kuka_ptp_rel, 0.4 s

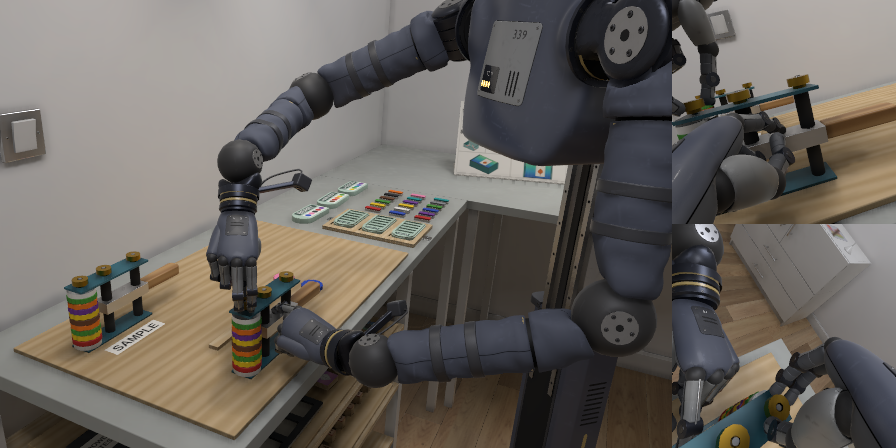R joints 58 32 -84 88 81 -45 -29, 506 -39 993, 0 -1 -100, 22 97 -1, 18, tips 15 31 124, 24 64 125, 6 63 125, -10 41 57, -22 41 52. L joints 3 12 -34 75 103 -33 -75, 416 -59 892, 4 -69 -72, -64 54 -54, 0, tips 33 -78 94, 29 -110 121, 6 -40 64, -10 -37 59, -22 -38 54. Torso joints 910. Camera 623 767 1423, -29 -89 -35, -96 29 4

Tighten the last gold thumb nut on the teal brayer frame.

R: PTP_REL {A1 -10.62, A2 -0.57, A3 8.79, A4 11.16, A5 -41.88, A6 -10.26, A7 54.83}
R: GRIP(2.5)
R: SET_thumb({thumb_x 0.5, thumb_y 1.2, thumb_z -0.1})
R: SET_ring({ring_x 0.3, ring_y 1.3, ring_z -0.9})
R: SET_little({little_x -0.3, little_y 1.0, little_z -0.7})
L: PTP_REL {A1 -0.02, A2 0.05, A3 -0.03, A4 0.12, A5 -0.06, A6 0.04, A7 0.11}
